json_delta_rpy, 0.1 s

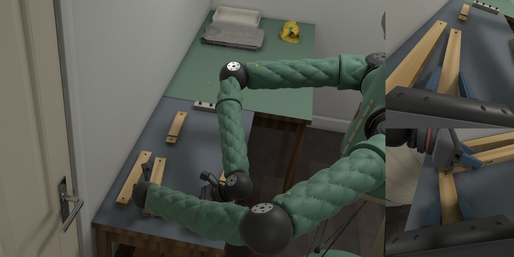R 664 331 19, 76 12 -64, 16 -99 0, 39. L 802 257 20, 12 -80 -59, -99 -15 0, 40. Camera 434 1501 1156, 16 -81 -56, -97 -23 6

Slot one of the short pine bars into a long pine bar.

{"right": {"position": {"x": 6.7, "y": 0.6, "z": -0.1}, "grip": 0.01}, "left": {"grip": 0.27}}
